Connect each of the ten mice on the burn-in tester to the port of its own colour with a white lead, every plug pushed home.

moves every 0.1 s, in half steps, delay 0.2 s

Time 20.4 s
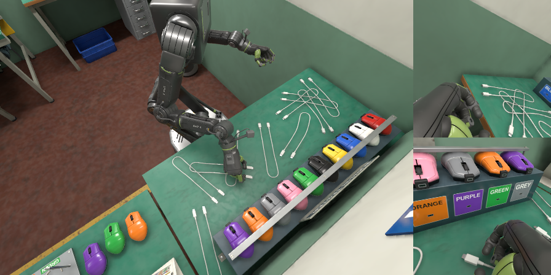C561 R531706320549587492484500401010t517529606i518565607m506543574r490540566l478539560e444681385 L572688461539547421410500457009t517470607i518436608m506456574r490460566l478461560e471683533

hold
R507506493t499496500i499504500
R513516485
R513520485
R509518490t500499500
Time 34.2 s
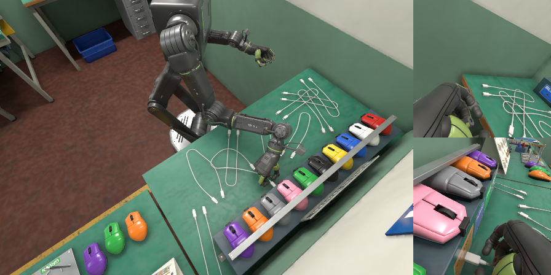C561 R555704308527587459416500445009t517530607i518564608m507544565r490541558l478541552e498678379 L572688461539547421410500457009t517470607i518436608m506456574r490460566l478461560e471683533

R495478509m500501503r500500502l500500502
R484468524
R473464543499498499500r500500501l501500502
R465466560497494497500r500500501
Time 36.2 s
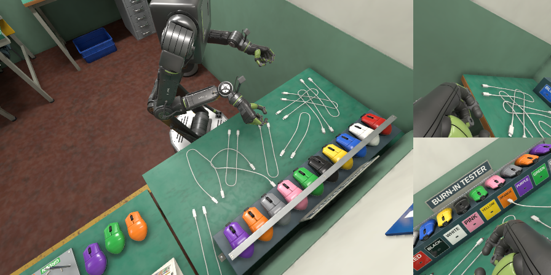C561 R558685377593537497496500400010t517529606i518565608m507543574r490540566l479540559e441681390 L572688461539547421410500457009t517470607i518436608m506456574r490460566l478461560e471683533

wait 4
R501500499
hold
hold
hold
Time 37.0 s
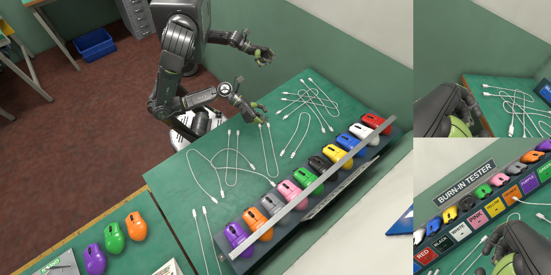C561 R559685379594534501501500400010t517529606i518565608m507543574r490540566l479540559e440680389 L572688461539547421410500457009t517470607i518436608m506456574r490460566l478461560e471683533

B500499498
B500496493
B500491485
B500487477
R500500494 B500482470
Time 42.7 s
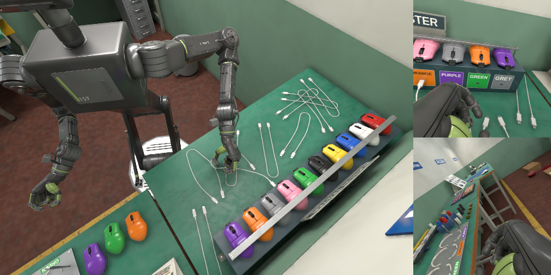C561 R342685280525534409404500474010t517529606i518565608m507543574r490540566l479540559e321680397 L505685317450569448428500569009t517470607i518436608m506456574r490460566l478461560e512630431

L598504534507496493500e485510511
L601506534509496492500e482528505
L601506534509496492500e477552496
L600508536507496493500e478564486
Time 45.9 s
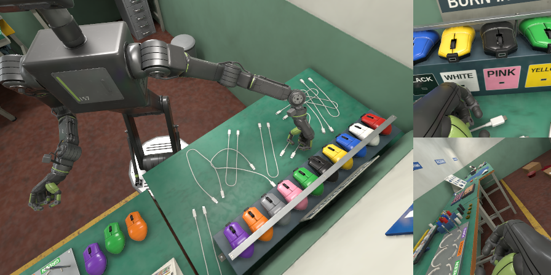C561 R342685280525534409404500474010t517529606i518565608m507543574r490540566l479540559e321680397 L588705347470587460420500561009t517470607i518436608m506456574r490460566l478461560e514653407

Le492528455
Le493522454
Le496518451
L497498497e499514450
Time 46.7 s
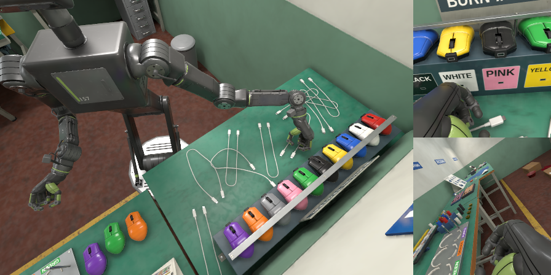C561 R342685280525534409404500474010t517529606i518565608m507543574r490540566l479540559e321680397 L588705347470587460420501560009t517471607i518436608m506456574r490460566l478461560e509663388

hold
hold
L501510487t499505500i499495500
L500524476
L498530472t500504500
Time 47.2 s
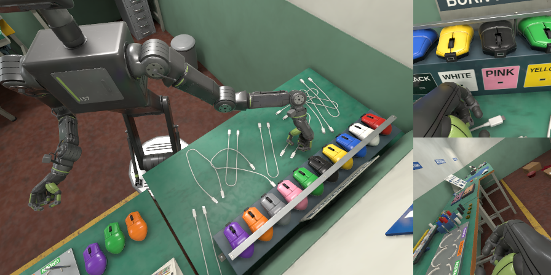C561 R342685280525534409404500474010t517529606i518565608m507543574r490540566l479540559e321680397 L588705347470587460420500560009t517470607i518436608m506456574r490460566l478461560e510663385

L499530475
L499528483
L498524493
L494522497
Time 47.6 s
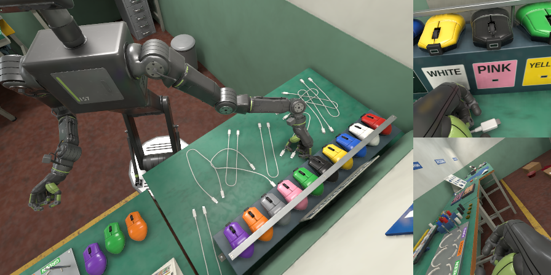C561 R342685280525534409404500474010t517529606i518565608m507543574r490540566l479540559e321680397 L588712341470586460420500560016t517475606i517432607m506456574r490460566l478461560e510662382

hold
L494522497501500501500t498500501i499498501
hold
L494520497t497500501
L493512502i499497502
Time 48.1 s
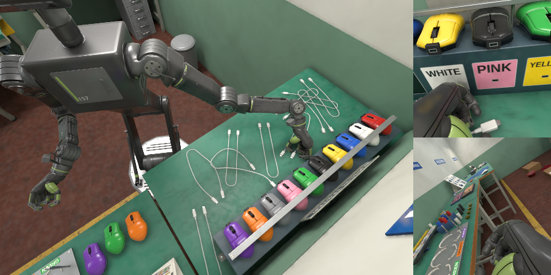C561 R342685280525533409404500474010t517529606i518565608m507543574r490540566l479540559e322680397 L588712341471587460420501560016t518475606i518432607m506456574r490460566l478461560e512661382

L490504505t498496501i500503502
L490502505t499496501i500504501
Lt500496500
Li501505500
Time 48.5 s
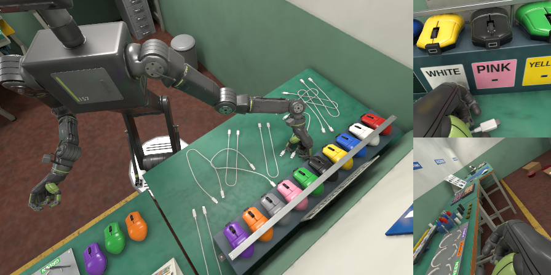C561 R342685280525534409404500474010t517529606i518565608m507543574r490540566l479540559e322680397 L588712341470587460420501560014t517473606i517432608m506456574r490460566l478461560e511662382

Lt500497500i501505500
Li501505500
Lt499503500i500505500
Li500505500
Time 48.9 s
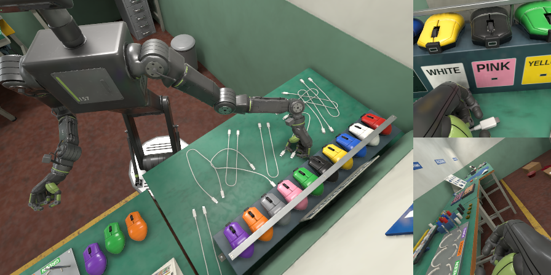C561 R342685280525534409404500474010t517529606i518565608m507543574r490540566l479540559e322680397 L587712342470587460420500560008t518471607i518438608m506456574r490460566l478461560e510663382

Li500505500
Li500505500
Li500505500
Li500504500
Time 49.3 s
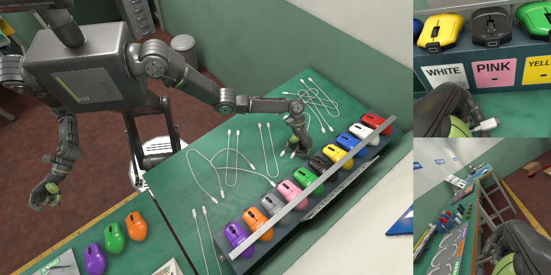C561 R342685280525534409404500474010t517529606i518565608m507543574r490540566l479540559e321680397 L588712341470587460420500560008t518472606i518443608m506457574r490460566l478461560e510663382

Li500504500
Lt500498500i501502499
Lt500492498i501507496m500500498r500500498l501500498
Lt501486495i503511493m500500497r500500497
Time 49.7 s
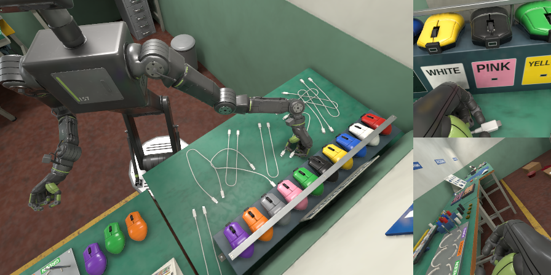C561 R342685280525534409404500474010t517529606i518565608m507543574r490540566l479540559e321680397 L588712341470587460420500560006t518473606i519447608m506457574r490460566l478461560e510663382

Lt501485494i503513492m500500497l501500497
Lt500486492i503515490m500500497r500500497
Lt500486492i503516490m500500497r500500497l501500497
Lt500486491m500500497
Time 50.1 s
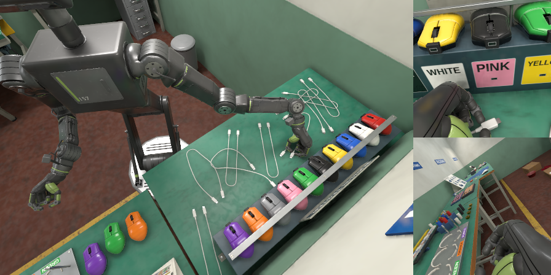C561 R342685280525534409404500474010t517529606i518565608m507543574r490540566l479540559e321680397 L587712342470587460420500560003t519469607i519446609m506456571r490460564l479461558e510663382

Li503517489m500500497r500500497l500500498
Lt500486491m500500497l500500498
L497502497
L497492497m500500497r500499497l500499498
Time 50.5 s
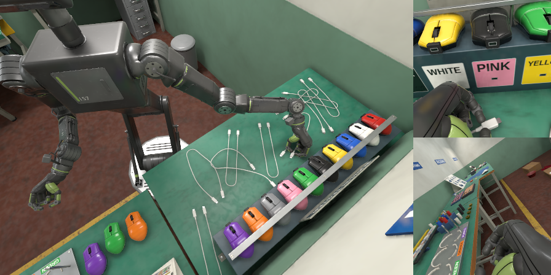C561 R342685280525534409404500474010t517529606i518565608m507543574r490540566l479540559e322680397 L587712342470587460420501560003t519468608i519445609m506456567r490460560l479461555e510663383

L497478497500496500500
L494458500500478500500t500488493i503516490m500499498l500499498
L486452504499460499500t499492495i502512493m500499498r500499499
L480460504499446499500t499493495l500499499
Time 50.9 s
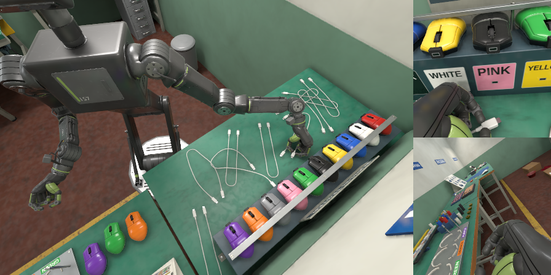C561 R343685280525534409404500474010t517529606i518565608m507543574r490540566l479540559e322680397 L587710341471587460420500559002t519468608i519445610m506456564r490460558l478460553e509664383

L479472505497440500500t499491494i502513492r500498499e425552467
L482478505496438499500t500490494i502514491
L483480504499436499500t500489493i502515490
L482480502499436499500t501488492i502517488
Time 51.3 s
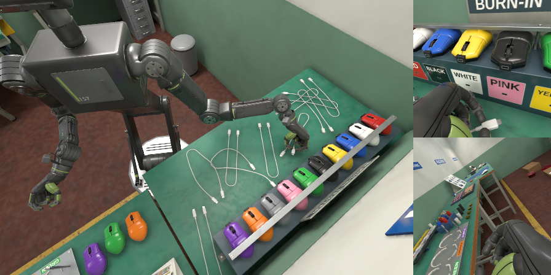C561 R342685280525534409404500474010t517529606i518565608m507543574r490540566l479540559e321680397 L585702342487586451403500526003t518468608i520445610m506455563r490458556l478459551e494676379

L482480500499438499500t501486491i503518487r499499500
L483482498499438499500
L488488495499440499500
L502508480499452499500
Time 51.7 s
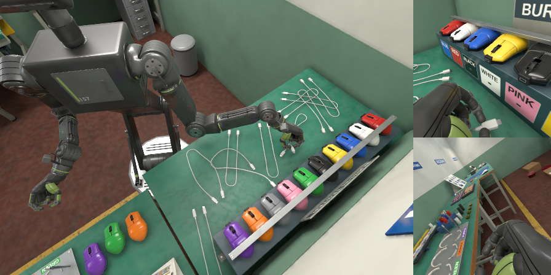C561 R342685280525534409404500474010t517529606i518565608m507543574r490540566l479540559e321680397 L582698344516585450404501471003t518468608i519445610m506455563r490457556l478459551e479681366

L512522468499468499500
L515526468500484500500
L514522475t502488493i503516489
L508510488t501493495i502512492r500500499
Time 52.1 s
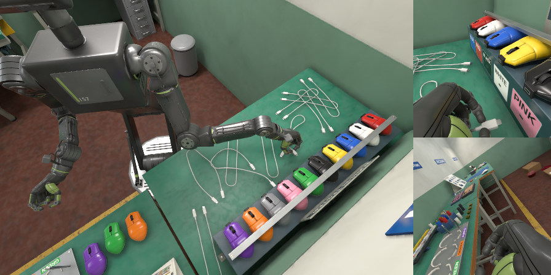C561 R342685280525534409404500474010t517529606i518565608m507543574r490540566l479540559e322680397 L583700340531584456418500443003t518468608i519445610m506455563r490457556l478459551e473678351

Lt501494496i502511493
hold
hold
hold
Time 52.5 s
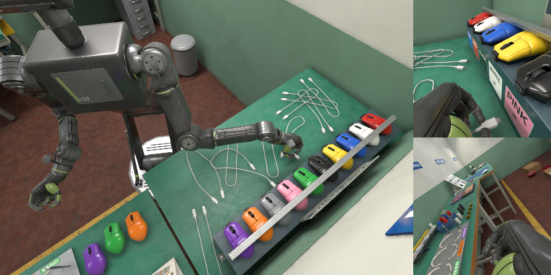C561 R342685280525534409404500474010t517529606i518565608m507543574r490540566l479540559e322680397 L585703337531585457419500442003t519468608i518445610m506455562r490457556l478458551e474677349

hold
hold
L499498501
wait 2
L500496500501500499500
L505496491507506498500
L510496482511510499500
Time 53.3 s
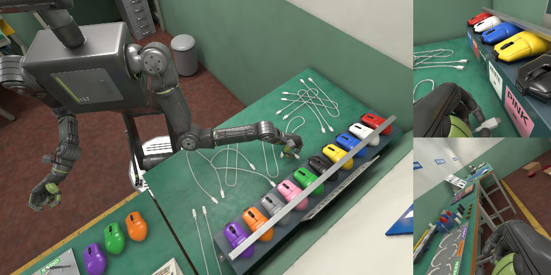C561 R342685280525534409404500474010t517529606i518565608m507543574r490540566l479540559e322680397 L585703337531585457419500442003t519468608i518445610m506455562r490457556l478458551e474677349

L512496481
L510496482503502500500
L506496487
L502496491
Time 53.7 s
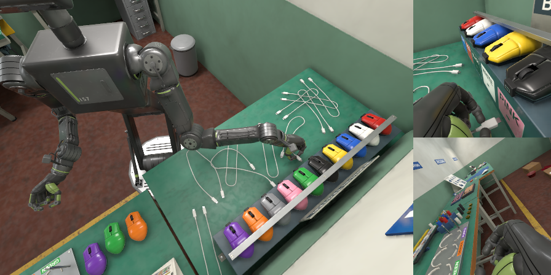C561 R342685280525534409404500474010t517529606i518565608m507543574r490540566l479540559e322680397 L587703335530587460416504446003t519468608i519445610m506455562r490457556l478458551e476676349

L504496493
L504496493
Lt500493495
Lt500492495i503513492
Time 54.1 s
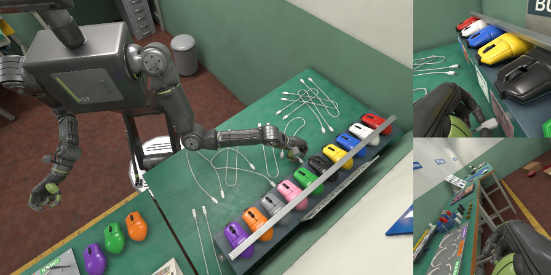C561 R342685280525534409404500474010t517529606i518565608m507543574r490540566l479540559e322680397 L588703333529587460416504446003t519468608i518445610m506455562r490457556l478458551e478675348

Lt500490494i503514491
Lt501489493i504516490
Lt501485490i504519486m500500501r500500501
L498500496497496497500t503476483i507526477
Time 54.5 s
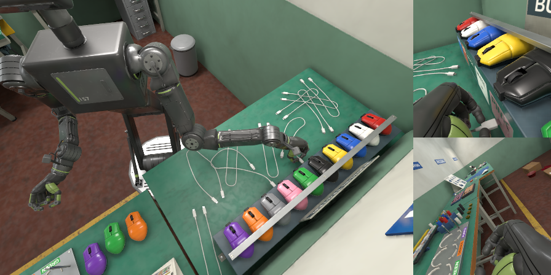C561 R342685280525534409404500474010t517529606i518565608m507543574r490540566l479540559e321680397 L589702332529587460416504446003t518468608i518445610m506455562r490457556l478458551e478674347

L497500495493490496500t503471478i508529471
L499498489494486497500t504470478i508530471
L503496484497484497500r500500499
L505496480499486499500t504472478i508531470m500500499
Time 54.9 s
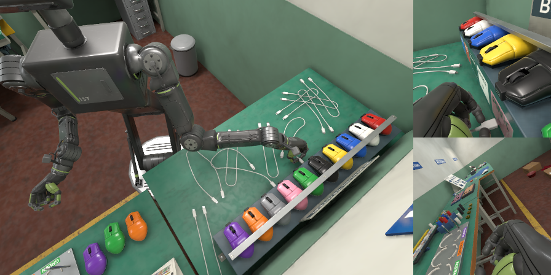C561 R342685280525534409404500474010t517529606i518565608m507543574r490540566l479540559e322680397 L589703332533585460419503442002t518467608i518445610m506455563r490457557l478458551e477674347

L504498477500488500500
L505498480500492500500
L505498483t507475481i509534468
L504500490t507475481i509534469
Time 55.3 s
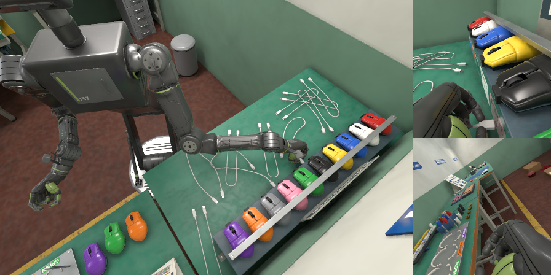C561 R342685280525534409404500474010t517529606i518565608m507543574r490540566l479540559e321680397 L589702331537585463425504434001t515464606i518442611m506455563r490457556l478458551e477672342

L501500496500502500500
hold
hold
L500498497
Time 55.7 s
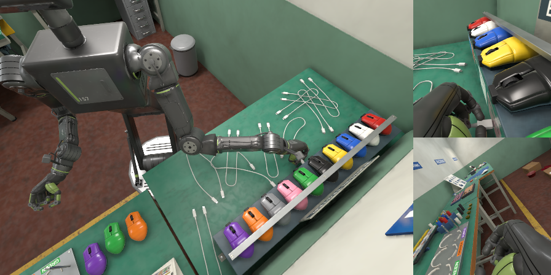C561 R342685280525534409404500474010t517529606i518565608m507543574r490540566l479540559e322680397 L589702330537585463425504434000t515463605i518441611m507455562r490457556l478458551e477671341

L500498500t506476484i508533472
Lt505481490i506527479m500500503r500501502l500501501
Lt503496497i502509491m500501506r500501503l500501503
Lt502507502i499494496m500499508r500502508l501502507
Lt502509503i499491497m500500506r500501505
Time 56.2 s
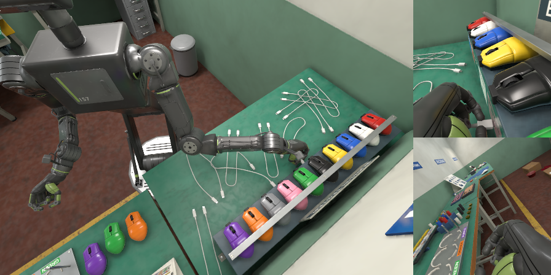C561 R342685280525534409404500474010t517529606i518565608m507543574r490540566l479540559e322680397 L589702330537585463425504434000t515464605i518441611m506456564r490458557l478459551e477671341

L499496499t502510504i499490499m500499504
L497496500t500505500i499495500r500500502l500500502
Lt500501498i500499500m500501503r500500502l500500502
L497498503t500499498i500501500r500500502
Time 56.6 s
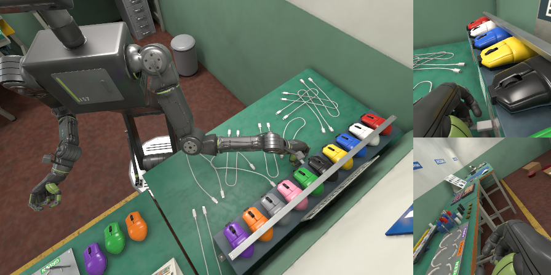C561 R342685280525534409404500474010t517529606i518565608m507543574r490540566l479540559e322680397 L590702330537585463425504434014t518473608i517433607m507455571r490459563l479461558e477671341

L496502507499504501500r500500502
L492506512497506503500
L491508516497506503500
L491508516497506503500
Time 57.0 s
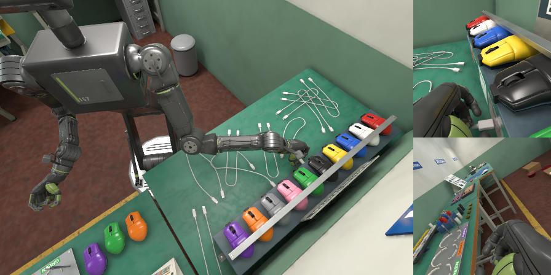C561 R342685280525534409404500474010t517529606i518565608m507543574r490540566l479540559e322680397 L589703331535585462424503435013t518473606i517433607m507457574r490459565l478461560e477672342

L495504509
L497500503500502500500
hold
hold
